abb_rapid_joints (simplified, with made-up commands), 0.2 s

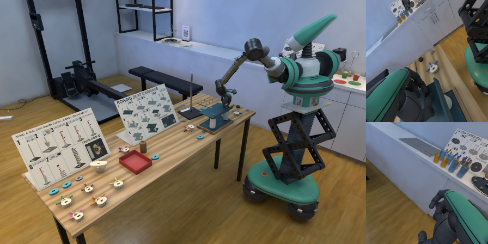R joints 114 78 -116 116 -134 63 -71, 546 -363 169, 27 22 -94, 64 -77 1, 34, tips 16 13 110, 15 80 110, 6 44 74, -10 40 66, -21 39 60. L joints 10 131 -54 116 5 44 52, 287 432 125, 1 0 -100, -42 91 0, 1, tips 18 -35 106, 18 -59 107, 7 -43 71, -10 -41 63, -21 -40 57. Torso joints 212. Base. Camera -1009 1512 940, 76 -43 -49, -49 -87 1
T_ROB_R: MoveAbsJ [113.7,78.4,-116.0,115.6,-134.2,63.0,-71.5], v10, fine, tool0;
T_ROB_R: g_MoveTo 33.9;
T_ROB_R: Set_thumb [15.5,12.9,109.7];
T_ROB_R: Set_index [15.2,80.0,110.3];
T_ROB_R: Set_middle [6.1,43.8,74.4];
T_ROB_R: Set_ring [-10.0,40.0,65.9];
T_ROB_R: Set_little [-21.0,39.3,59.6];
T_ROB_L: MoveAbsJ [10.4,131.1,-54.4,116.0,4.8,44.0,51.9], v10, fine, tool0;
T_ROB_L: g_MoveTo 0.9;
T_ROB_L: Set_thumb [18.2,-35.4,105.8];
T_ROB_L: Set_index [18.3,-59.2,107.2];
T_ROB_L: Set_middle [6.5,-43.3,70.6];
T_ROB_L: Set_ring [-9.7,-40.5,63.3];
T_ROB_L: Set_little [-21.0,-39.8,56.9];
Set_torso [212.1];
Set_base [0.0,0.0,0.0];

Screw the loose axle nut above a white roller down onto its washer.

T_ROB_R: MoveAbsJ [113.6,78.4,-116.1,115.5,-134.3,62.8,-71.4], v10, fine, tool0;
T_ROB_R: g_MoveTo 34.0;
T_ROB_R: Set_thumb [15.6,13.0,109.7];
T_ROB_R: Set_index [15.2,79.9,110.2];
T_ROB_R: Set_middle [6.3,43.7,74.8];
T_ROB_R: Set_ring [-10.0,40.1,65.2];
T_ROB_R: Set_little [-21.5,39.3,58.9];
T_ROB_L: MoveAbsJ [0.7,127.4,-41.1,108.3,-9.9,58.4,43.5], v300, fine, tool0;
T_ROB_L: g_MoveTo 0.0;
T_ROB_L: Set_thumb [19.2,-48.4,98.8];
T_ROB_L: Set_index [20.3,-47.2,100.2];
T_ROB_L: Set_middle [6.5,-43.3,68.6];
T_ROB_L: Set_ring [-9.7,-40.5,61.4];
T_ROB_L: Set_little [-20.5,-40.3,55.1];
Set_torso [213.2];
